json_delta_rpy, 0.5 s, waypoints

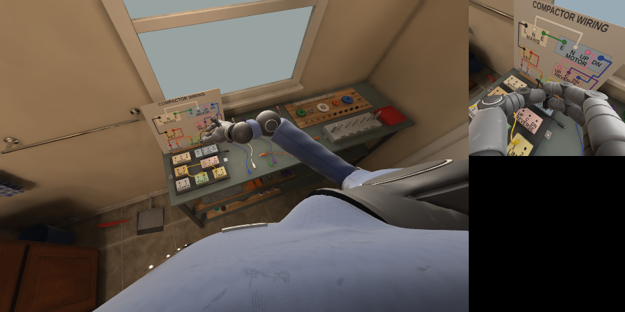R 653 -85 1096, 68 37 -63, 51 -86 6, 0, tips 0 -13 159, 15 3 160, -15 13 161. Base. Head -19 58. Camera 120 -29 1733, 49 -17 -85, -33 -94 0

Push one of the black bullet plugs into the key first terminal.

{"arm": {"position": {"x": -3.3, "y": 23.5, "z": -12.1}, "rotation": {"roll": 1.4, "pitch": -2.7, "yaw": -5.5}, "thumb": {"thumb_x": 0.0, "thumb_y": 20.9, "thumb_z": -15.0}, "index": {"index_x": 0.0, "index_y": -15.6, "index_z": -10.9}, "middle": {"middle_x": 0.0, "middle_y": -19.5, "middle_z": -11.5}}, "base": {"forward": 0.1, "left": 0.0, "turn_left": 0.0}}
